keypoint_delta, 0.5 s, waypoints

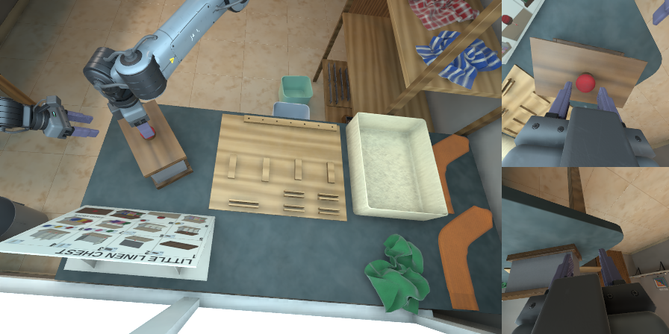R -482 705 420, 53 78 32, -52 1 85, 50. L -267 602 367, 0 100 0, -53 0 85, 50. Base. Camera 796, 6 92 38, 100 -7 0

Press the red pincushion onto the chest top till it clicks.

R500500500 L499500500521499465479500533 B500500500
